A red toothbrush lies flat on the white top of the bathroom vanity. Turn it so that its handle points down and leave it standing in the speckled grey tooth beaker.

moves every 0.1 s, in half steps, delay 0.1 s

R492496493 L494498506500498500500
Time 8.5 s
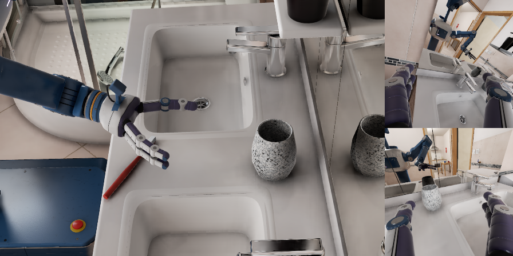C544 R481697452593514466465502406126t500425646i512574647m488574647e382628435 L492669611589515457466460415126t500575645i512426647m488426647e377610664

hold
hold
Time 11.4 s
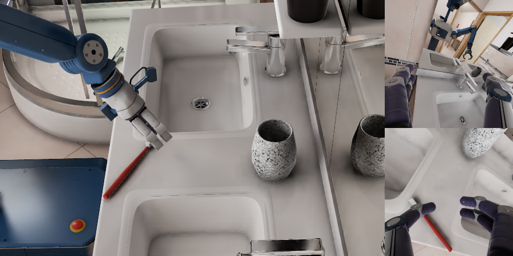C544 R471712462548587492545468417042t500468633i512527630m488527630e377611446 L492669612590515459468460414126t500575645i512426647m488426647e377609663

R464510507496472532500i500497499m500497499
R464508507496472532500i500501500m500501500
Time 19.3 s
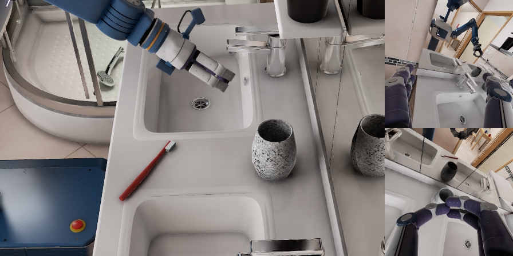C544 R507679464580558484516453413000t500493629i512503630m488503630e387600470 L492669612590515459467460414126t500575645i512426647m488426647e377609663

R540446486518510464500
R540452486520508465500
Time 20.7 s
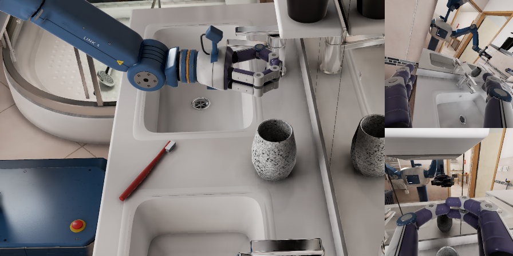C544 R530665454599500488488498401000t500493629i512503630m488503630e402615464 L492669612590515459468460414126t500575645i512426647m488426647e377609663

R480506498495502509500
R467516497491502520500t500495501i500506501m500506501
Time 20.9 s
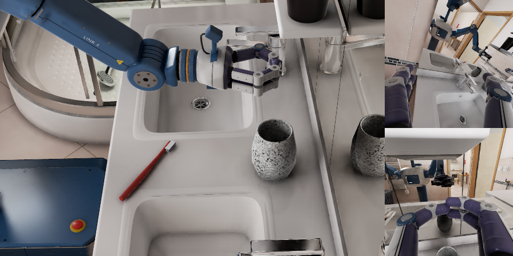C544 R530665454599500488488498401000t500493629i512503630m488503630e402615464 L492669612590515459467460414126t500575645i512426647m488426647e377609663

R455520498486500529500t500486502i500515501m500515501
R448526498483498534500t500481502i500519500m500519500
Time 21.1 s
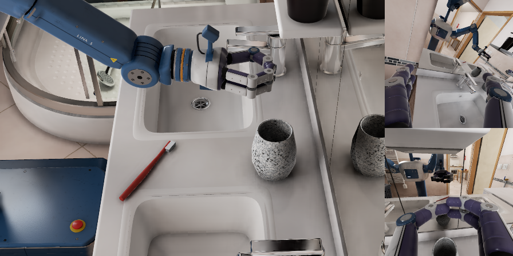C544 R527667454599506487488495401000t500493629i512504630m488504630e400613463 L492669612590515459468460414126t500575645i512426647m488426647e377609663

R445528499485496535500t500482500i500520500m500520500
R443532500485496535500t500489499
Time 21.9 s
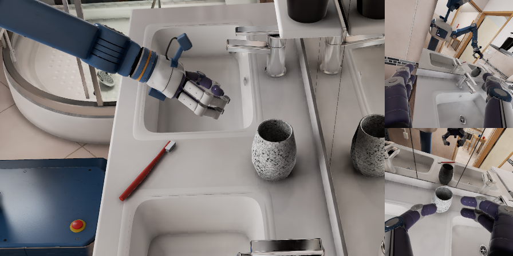C544 R504684456586550491507471405040t500471629i512528631m488528631e383609452 L492669612590515459467460414126t500575645i512426647m488426647e377609663

R446550511489480528500
R446550511490480526500
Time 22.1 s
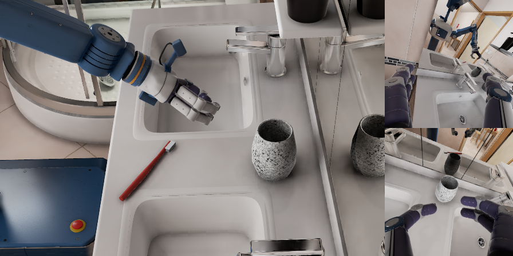C544 R499689458581558495517468407040t500471629i512528631m488528631e380610449 L492669612590515459467460414126t500575645i512426647m488426647e377609663

R441552511491478527500
R439552511491476527500
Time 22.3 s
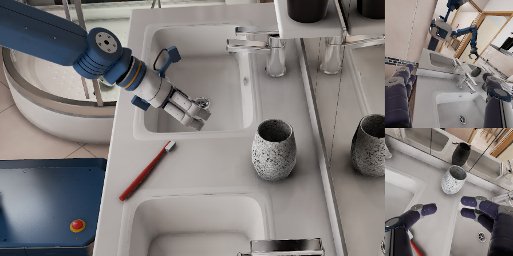C544 R494695460575566499527467409040t500471629i512528631m488528631e379611447 L492669612590515459467460414126t500575645i512426647m488426647e377609663

R436552512493474528500
R436552512495472529500
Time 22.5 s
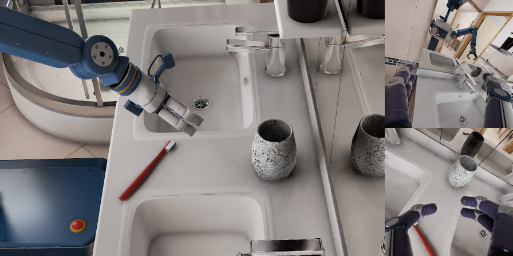C544 R488700461569572503537468413040t500471629i512528631m488528631e377613444 L492669612590515459467460414126t500575645i512426647m488426647e377609663

R437548510496470528500
R436544508499468527500
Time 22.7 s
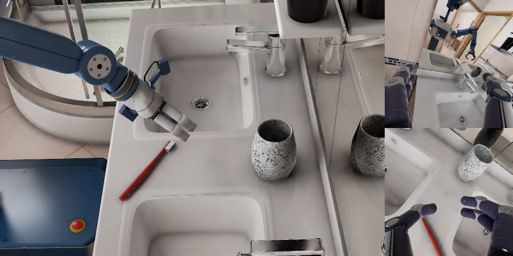C544 R483705462561579508549471418040t500471629i512528631m488528631e376615442 L492669612590515459467460414126t500575645i512426647m488426647e377609663

R437538506500470528500
R441532503501470526500
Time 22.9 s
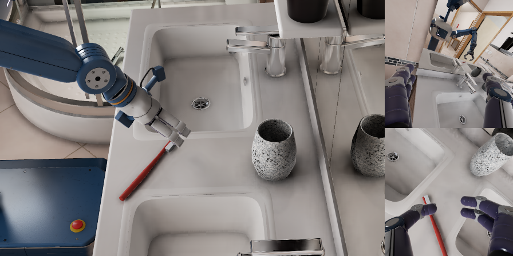C544 R477711464550585516563477425040t500471629i512528631m488528631e376617440 L492669612590515459467460414126t500575645i512426647m488426647e377609663

R444526501502470524500
R448524498505470524500
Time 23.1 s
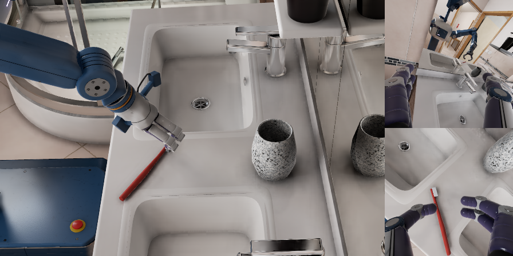C544 R473714465540589521572483433040t500471629i512528631m488528631e377619439 L492669612590515459467460414126t500575645i512426647m488426647e377609663

R455518498505476519500
R464510498504482514500
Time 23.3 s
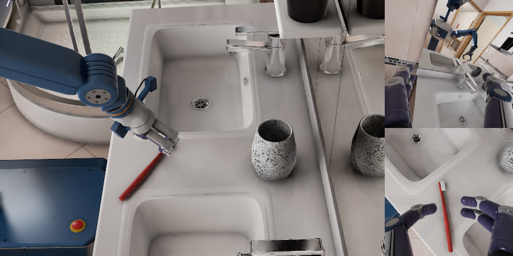C544 R469717465531591527580490440040t500471629i512528631m488528631e377620438 L492669612590515459467460414126t500575645i512426647m488426647e377609663

R474504497502490508500
hold
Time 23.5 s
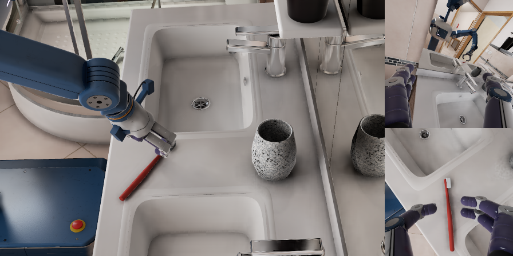C544 R467718466526592529583494445040t500471629i512528631m488528631e378621438 L492669612590515459467460414126t500575645i512426647m488426647e377609663

R487498495499500502500
hold
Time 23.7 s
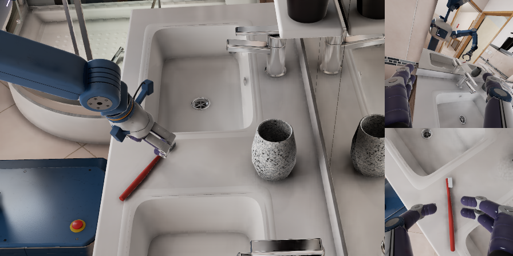C544 R466718466525592530584495445040t500471629i512528631m488528631e379621438 L492669612590515459467460414126t500575645i512426647m488426647e377609663

R489498496499500502500t500507500i500495500m500495500
R491502500492500507500
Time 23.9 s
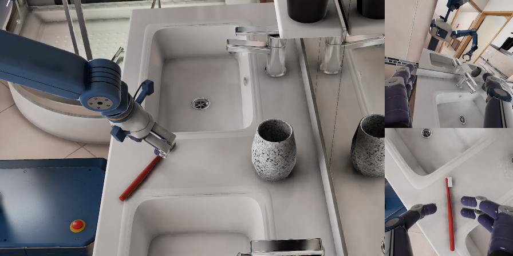C544 R466718465525592530584495445040t500471629i512528631m488528631e379621438 L492669612590515459467460414126t500575645i512426647m488426647e377609663

R495508502483500513500i500495500m500495500
R499516506476500519500t500500499i500500499m500500499
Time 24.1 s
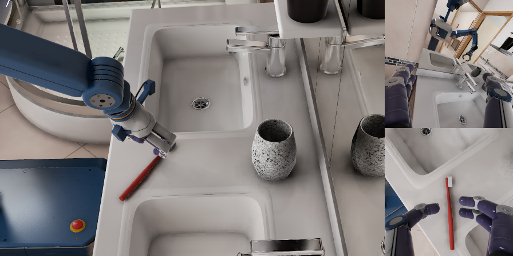C544 R466719466522594526584495446030t500476629i512524631m488524631e381620440 L492669611590515459467460414126t500575645i512426647m488426647e377609663

R503524511471498523500t500501499i500498499m500498499
R506532510468498524500t500497500i500499500m500499500
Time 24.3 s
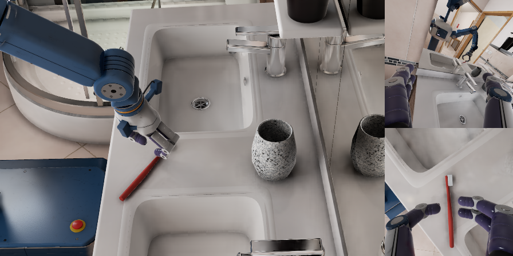C544 R467721466515597518584497446029t500477629i512523630m488523630e387615448 L492669612590515459468460414126t500575645i512426647m488426647e377609663

R502538508471498523500t500500499i500497500m500497500
R500540504480498516500t500499501i500501501m500501501
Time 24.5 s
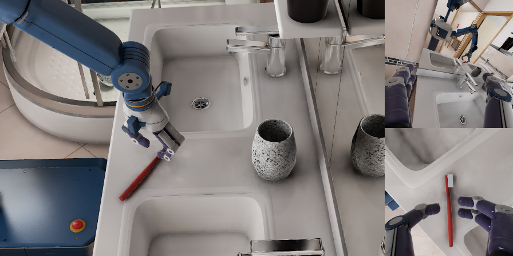C544 R468724467508599509585498447029t500477629i512523630m488523630e396613459 L492669612590515459468460414126t500575645i512426647m488426647e377609663

R497536501489500508500t500503500i500499500m500499500
R496528495t500500501i500500501m500500501
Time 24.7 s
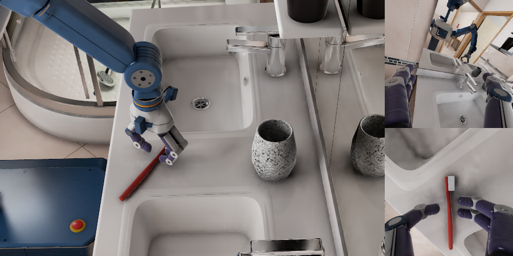C544 R468728468501600501586500448028t500476629i512522630m488522630e403614467 L492669612590515459468460414126t500575645i512426647m488426647e377609663

R494520494t500502500i500498500m500498500
R495510497t500500501i500499500m500499500
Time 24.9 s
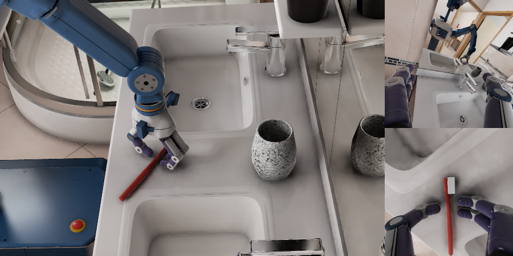C544 R469732468500600499585500448027t500477629i512521630m488521630e406616468 L492669612590515459468460414126t500575645i512426647m488426647e377609663

Rt500500501i500500501m500500501
Ri500501501m500501501
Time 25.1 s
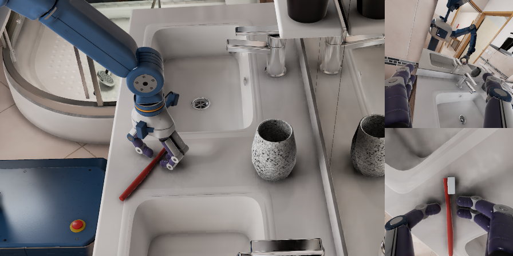C544 R469732468500600499585499448026t500478629i512521630m488521630e406616468 L491669612590515459467460414126t500575645i512426647m488426647e377609663

hold
Rt500504501i500496501m500496501
hold
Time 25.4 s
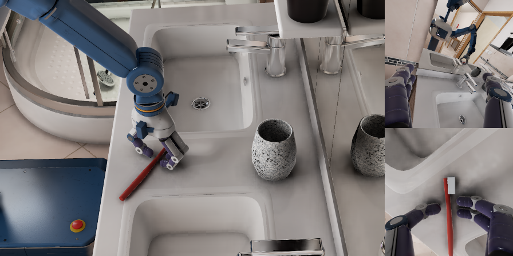C544 R469732468500600499585499448026t500478629i512521630m488521630e406616468 L492669612590515459467460414126t500575645i512426647m488426647e377609663

Rm500496501
Rt500503501i500496501m500496501
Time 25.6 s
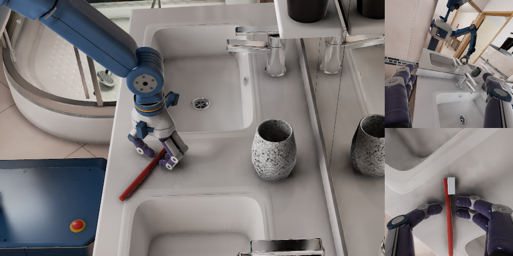C544 R469732468500600499585499448021t500480629i512519630m488519630e406616468 L492669612590515459467460414126t500575645i512426647m488426647e377609663

Ri500496501m500496501
Rt500502501i500496501m500496501
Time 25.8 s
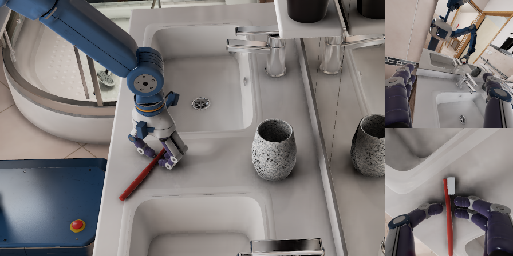C544 R469732468500600499585499448017t500482629i512516630m488516630e406616468 L492669612590515459467460414126t500575645i512426647m488426647e377609663

Rt500503501i500496501m500496501
Rt500503501i500496501m500496501
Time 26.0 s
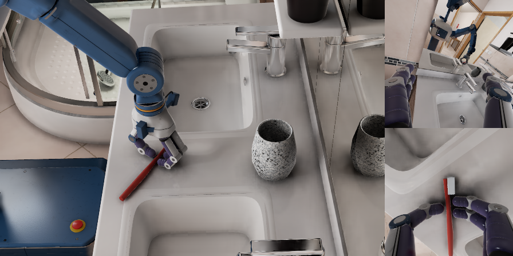C544 R469732468500600499585499448014t500483629i512514630m488514630e406616468 L492669612590515459467460414126t500575645i512426647m488426647e377609663

Rt500503501i500496501m500496501
Rt500503501i500496501m500496501
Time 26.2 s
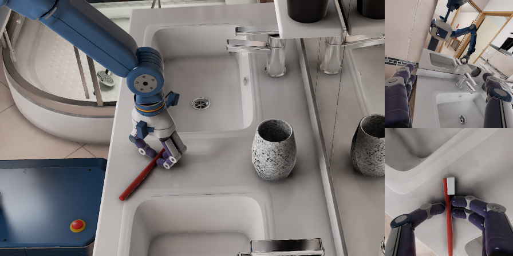C544 R469732468500600499585499448009t500485629i512511630m488511630e406616468 L492669612590515459467460414126t500575645i512426647m488426647e377609663

Rt500498501i500496501m500501501
Rt500499500i500499500m500499500
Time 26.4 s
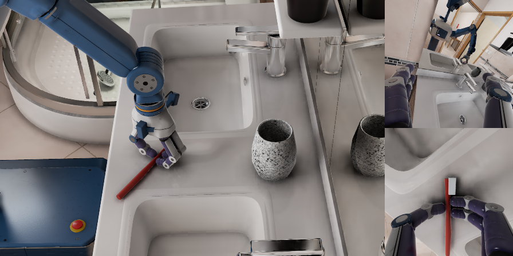C544 R469732468500600499585499448007t500486629i512510630m488510630e406616468 L492669612590515459467460414126t500575645i512426647m488426647e377609663

Rt500502499i500499499m500498499
Rt500505497i500498498m500497498
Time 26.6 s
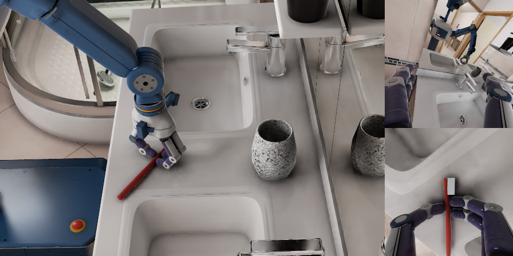C544 R469732468501600499585499448007t500485629i512509630m488510630e406616468 L492669612590515459467460414126t500575645i512426647m488426647e377609663

Rt500506498m500496499
Ri500497499m500496499
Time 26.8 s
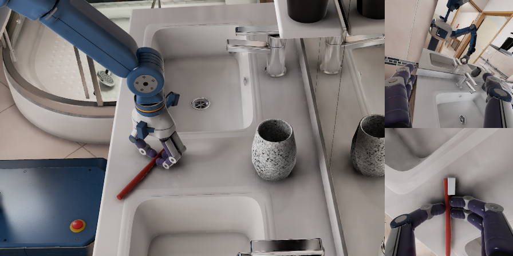C544 R469733468500600499585499448006t500486628i512509629m488509629e406616468 L492669612590515459467460414126t500575645i512426647m488426647e377609663

hold
hold
R496486495
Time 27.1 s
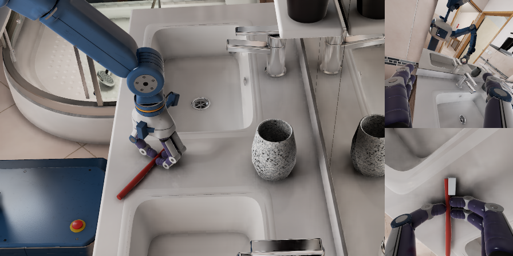C544 R469733468500600499585499448005t500487628i512509629m488509629e406616468 L492669612590515459467460414126t500575645i512426647m488426647e377609663

R497464496498502499500
R507438495497508489500t500505498i500495499m500495498
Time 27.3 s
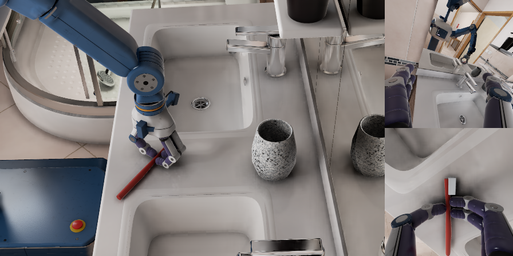C544 R469731468500600499585500448005t500487628i512509629m488510630e406616468 L492669612590515459468460414126t500575645i512426647m488426647e377609663

R515428494496512479500
R524438490497516473500
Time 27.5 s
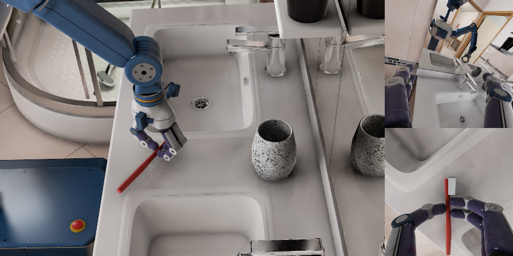C544 R471724468505600498584495445005t500487628i512509630m488510630e403613468 L492669612590515459468460414126t500575645i512426647m488426647e377609663

R531456490497520469500
R534466489495522468500
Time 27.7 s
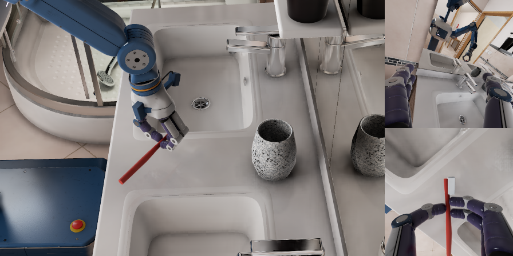C544 R474718467515599496579486441005t500487629i512508630m488509630e398609468 L492669612590515459467460414126t500575645i512426647m488426647e377609663

R535466490496520466500
R533462491499520465500
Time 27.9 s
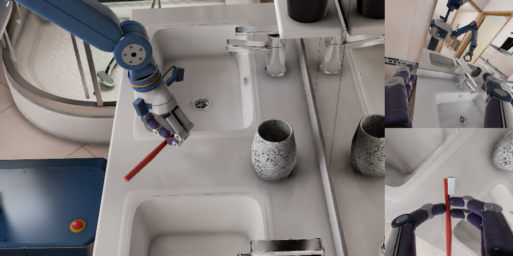C544 R479715466526596493572476435005t500487629i512508630m488509630e396608467 L492669612590515459467460414126t500575645i512426647m488426647e377609663

R532460493501520466500
R534458492502520464500
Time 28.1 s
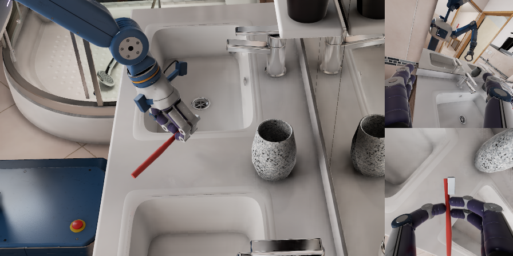C544 R483711465537592491564467430005t500487629i512508630m488509630e394606467 L492669612590515459467460414126t500575645i512426647m488426647e377609663

R538456494504518465500
R538452494505518466500
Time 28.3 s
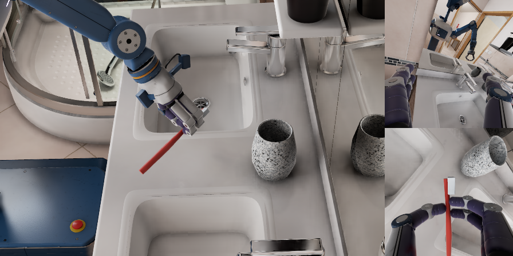C544 R487708464545588488557461427005t500487629i512508630m488509630e392605467 L492669612590515459467460414126t500575645i512426647m488426647e377609663

R541446493506518464500
R542444494509518464500
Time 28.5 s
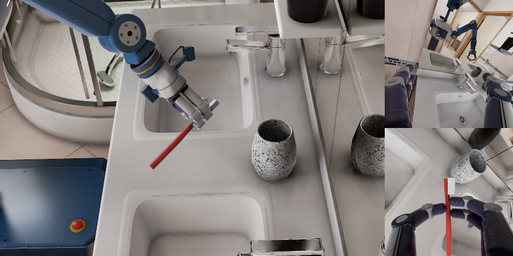C544 R494701464557581486544455422005t500487629i512508630m488509630e391604467 L492669612590515459468460414126t500575645i512426647m488426647e377609663

R544442495511518465500
R547438494512516466500
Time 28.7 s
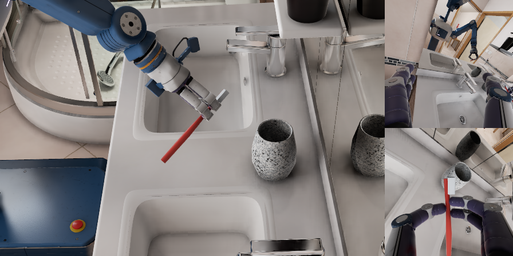C544 R499695463566574485534453418005t500487629i512508630m488509630e390603467 L492669612590515459467460414126t500575645i512426647m488426647e377609663

R548436493513516464500
R546436492513514464500
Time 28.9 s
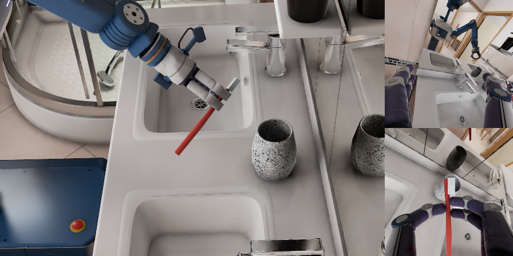C544 R505688462574566484523453415005t500487629i512508630m488509630e390603468 L492669612590515459468460414126t500575645i512426647m488426647e377609663

R548434493516514463500
R549438491516512463500
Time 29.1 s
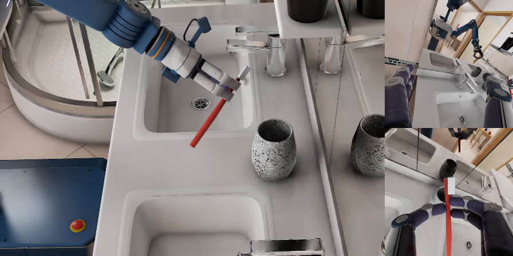C544 R509682461579559483515454413005t500487629i512508630m488509630e390603469 L492669612590515459468460414126t500575645i512426647m488426647e377609663

R547444490518510464500
R544450491520508465500
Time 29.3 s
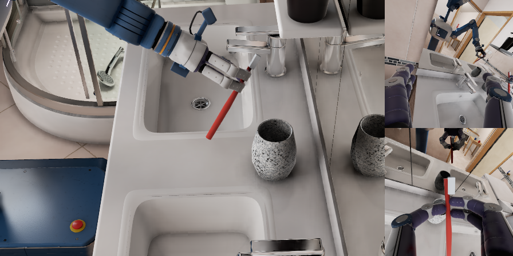C544 R516675460587547482504459409005t500487629i512508630m488509630e392603470 L492669612590515459468460414126t500575645i512426647m488426647e377609663

R543456490520506465500
R538468489522504464500
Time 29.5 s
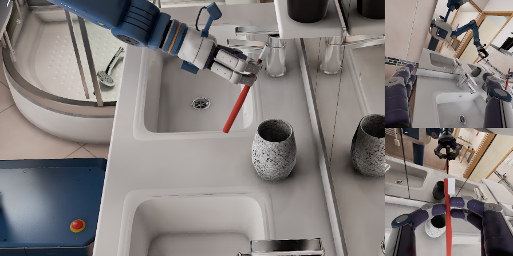C544 R522670460591537483496465406005t500487629i512508630m488509630e393604470 L492669612590515459468460414126t500575645i512426647m488426647e377609663

R534480489524502465500t500506497i500495497m500494497
R530492487526500466500
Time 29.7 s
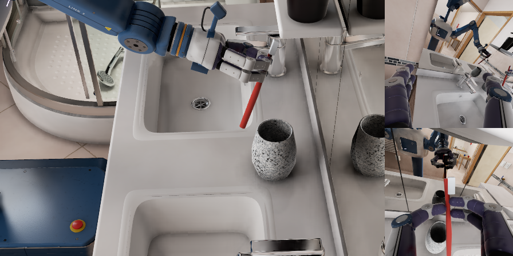C544 R526667459595527484492473404005t500487629i512508630m488509630e396606470 L492669612590515459467460414126t500575645i512426647m488426647e377609663

R526504487524498470500
R519508487521498475500
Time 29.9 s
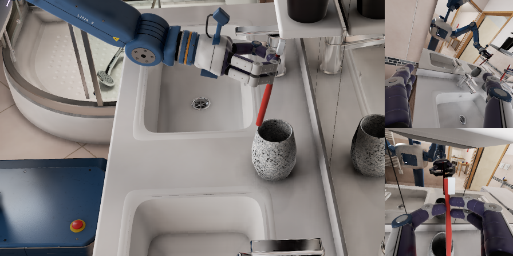C544 R529666458597520486489480403004t500487629i512508630m488509630e399609469 L492669612590515459467460414126t500575645i512426647m488426647e377609663

R512508491518498480500
R504502493511498488500
